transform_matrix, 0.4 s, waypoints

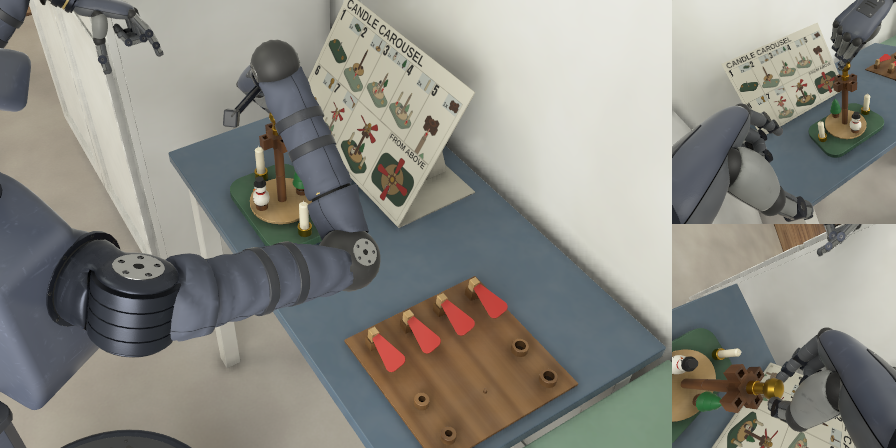R 584 -84 1005, 44 -12 -89, 27 96 0, 10, tips 14 27 124, 16 59 126, 6 45 63, -10 43 56, -22 41 51. L 562 215 1031, -15 -41 -90, -74 66 -17, 59, tips 15 3 125, 15 -97 125, 6 -44 74, -10 -40 66, -22 -39 60. Base. Camera -324 -739 1838, 61 36 -71, 50 -87 -1
right matrix: -0.859 0.269 0.435 0.584 0.241 0.963 -0.119 -0.084 -0.451 0.003 -0.892 1.005; gripper: 0.010; thumb: 0.014 0.027 0.124; index: 0.016 0.059 0.126; middle: 0.006 0.045 0.063; ring: -0.010 0.043 0.056; little: -0.022 0.041 0.051
left matrix: -0.660 -0.736 -0.153 0.562 -0.636 0.655 -0.408 0.215 0.400 -0.172 -0.900 1.031; gripper: 0.059; thumb: 0.015 0.003 0.125; index: 0.015 -0.097 0.125; middle: 0.006 -0.044 0.074; ring: -0.010 -0.040 0.066; little: -0.022 -0.039 0.060
base: 0.000 0.000 0.000

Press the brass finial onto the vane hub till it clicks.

right matrix: -0.862 0.269 0.430 0.585 0.240 0.963 -0.121 -0.084 -0.446 -0.001 -0.895 1.011; gripper: 0.000; thumb: 0.017 0.045 0.119; index: 0.019 0.041 0.119; ring: -0.010 0.043 0.055; little: -0.021 0.041 0.051
left matrix: -0.660 -0.736 -0.154 0.562 -0.636 0.655 -0.407 0.215 0.400 -0.171 -0.900 1.031; little: -0.021 -0.039 0.060
